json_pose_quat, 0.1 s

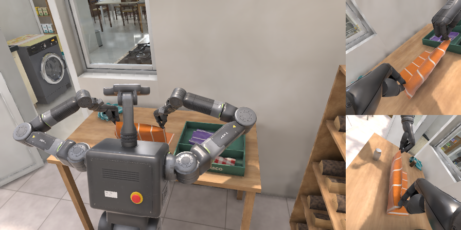R 421 -41 899, 1 1 -100, 43 90 1, 0, tips 8 52 119, 19 37 119, 7 45 63, -10 43 56, -22 42 51. L 423 214 899, -11 -24 -97, -91 42 0, 0, tips 7 -49 122, 18 -47 124, 7 -46 64, -10 -43 56, -22 -42 51. Base. Camera -551 -347 1605, 82 21 -53, 20 -98 -6
{"right": {"position": [0.421, -0.041, 0.899], "rotation": [0.004, 0.220, 0.975, 0.004], "gripper": 0.000, "thumb": [0.008, 0.052, 0.119], "index": [0.019, 0.037, 0.119], "middle": [0.007, 0.045, 0.063], "ring": [-0.010, 0.043, 0.056], "little": [-0.022, 0.042, 0.051]}, "left": {"position": [0.423, 0.214, 0.899], "rotation": [0.110, 0.535, -0.835, 0.073], "gripper": 0.000, "thumb": [0.007, -0.049, 0.122], "index": [0.018, -0.047, 0.124], "middle": [0.007, -0.046, 0.064], "ring": [-0.010, -0.043, 0.056], "little": [-0.022, -0.042, 0.051]}, "base": [0.000, 0.000, 0.000]}

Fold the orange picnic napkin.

{"right": {"position": [0.417, -0.041, 0.895], "rotation": [0.002, 0.216, 0.976, 0.003], "thumb": [0.017, 0.058, 0.117], "index": [0.020, 0.035, 0.117], "middle": [0.006, 0.045, 0.063], "ring": [-0.010, 0.043, 0.055], "little": [-0.021, 0.042, 0.051]}, "left": {"position": [0.418, 0.214, 0.895], "rotation": [0.112, 0.533, -0.836, 0.070], "thumb": [0.016, -0.060, 0.119], "index": [0.020, -0.035, 0.119], "middle": [0.006, -0.045, 0.063], "little": [-0.021, -0.042, 0.051]}}
